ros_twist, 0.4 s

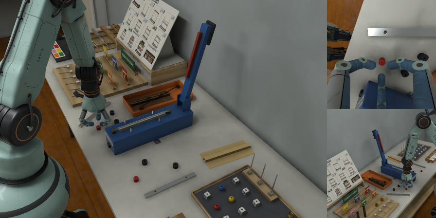R 252 192 33, 0 0 -100, 100 0 0, 29, tips 0 -22 133, 19 12 133, -20 11 133. Base. Camera 13 -769 863, 39 68 -62, 87 -49 0

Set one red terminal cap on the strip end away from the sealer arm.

twist: {linear: {x: 0.002, y: 0.002, z: -0.058}, angular: {x: 0.00, y: 0.00, z: 0.00}}
gripper: {position: 0.029}
thumb: {thumb_x: 0.000, thumb_y: 0.000, thumb_z: 0.000}
index: {index_x: 0.000, index_y: 0.000, index_z: 0.000}
middle: {middle_x: 0.000, middle_y: 0.000, middle_z: 0.000}
cmd_vel: {linear: {x: 0.000, y: 0.000}, angular: {z: 0.000}}
